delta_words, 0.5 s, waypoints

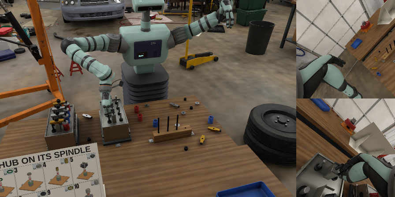R -203 674 923, 0 100 0, 0 0 -100, 0, tips 13 34 104, 21 46 106, 5 42 105. L 388 298 1192, 0 100 0, -25 0 97, 81, tips 13 10 103, 18 -89 104, 3 -90 105. Base. Camera 834, 0 53 85, 100 1 0

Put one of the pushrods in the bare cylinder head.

R down 2 tipaway 0t500498499i499502499m500505500 B500500500
